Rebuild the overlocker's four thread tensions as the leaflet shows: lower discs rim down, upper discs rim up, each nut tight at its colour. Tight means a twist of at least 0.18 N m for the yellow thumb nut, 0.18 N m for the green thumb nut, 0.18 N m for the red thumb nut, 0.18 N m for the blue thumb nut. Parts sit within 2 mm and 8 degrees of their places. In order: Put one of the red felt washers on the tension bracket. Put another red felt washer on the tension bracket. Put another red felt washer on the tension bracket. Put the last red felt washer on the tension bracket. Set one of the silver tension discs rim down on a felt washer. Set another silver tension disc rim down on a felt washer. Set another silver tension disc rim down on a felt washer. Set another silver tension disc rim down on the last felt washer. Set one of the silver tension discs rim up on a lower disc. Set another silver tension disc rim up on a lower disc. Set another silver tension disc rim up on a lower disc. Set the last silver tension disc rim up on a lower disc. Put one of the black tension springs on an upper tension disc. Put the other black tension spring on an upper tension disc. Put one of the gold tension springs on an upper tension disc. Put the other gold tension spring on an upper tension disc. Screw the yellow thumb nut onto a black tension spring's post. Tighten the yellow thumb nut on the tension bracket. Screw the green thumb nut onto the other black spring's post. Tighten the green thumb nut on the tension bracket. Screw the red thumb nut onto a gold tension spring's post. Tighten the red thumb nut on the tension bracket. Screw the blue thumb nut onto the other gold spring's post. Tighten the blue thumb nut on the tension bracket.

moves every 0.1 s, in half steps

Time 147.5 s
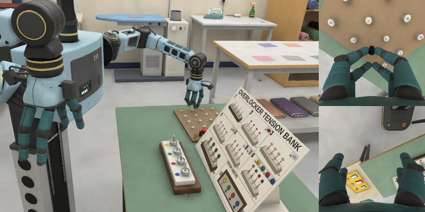C526 R451579371500600500528500596112t519434631i519566631m481566631r481434631e377544377 L547651569500600500442500418009t518512630i519487631m481492629r481508629e478579599

L450472375500532500500
L444472358498538501500
L442472350498544501500e540502481
L441472347498546501500e551504472
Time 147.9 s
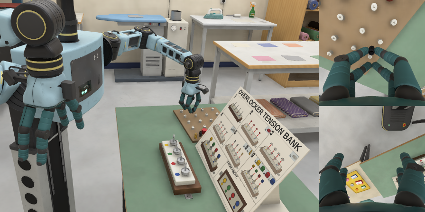C526 R450579371500600500528500596112t519434631i519566631m481566631r481434631e377544377 L539647547500600500427500432009t518512630i519487631m481492629r481508629e481579597

L441470347498548501500e562502462
L439470348500548500500e572504451
L441470347498548501500e579506438
L441472347499548503500e588504423
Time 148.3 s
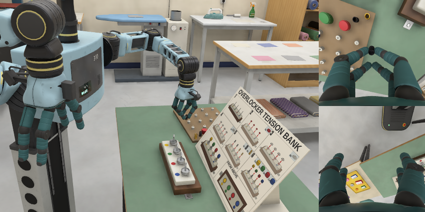C526 R451579371500600500528500596112t519434631i519566631m481566631r481434631e377544377 L530643523501600500412501453009t518512630i519487631m481492629r481508629e491580591

L441470347498546501500
L441472353498542501500
L447474366498536501500
L455478386498528501500
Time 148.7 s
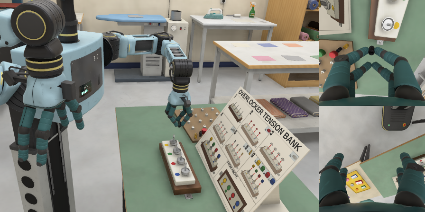C526 R451579371500600500528500596112t519434631i519566631m481566631r481434631e377544377 L523639502500600500404500472009t518512630i519487631m481492629r481508629e505580577

L463484409498520501500
L472490436498514501500
L481498460
L491500480
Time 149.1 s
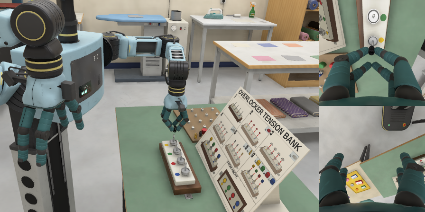C526 R450579371500600500528500596112t519434631i519566631m481566631r481434631e377544377 L518637489500600500402500481009t518512630i519487631m481492629r481508629e511581566

hold
L497500499
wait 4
L499500503
hold
hold
L499502503
